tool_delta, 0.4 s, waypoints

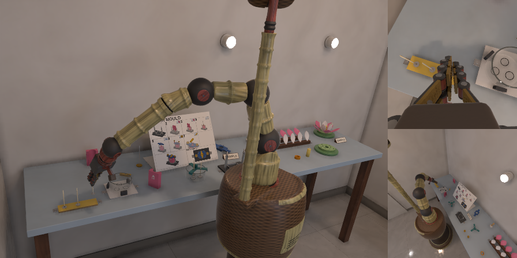R -399 817 1298, -43 81 39, 68 0 73, 1. Base. Camera 938, 3 38 92, 100 -7 0

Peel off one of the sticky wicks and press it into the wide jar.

R533587485490500514499 B500500500
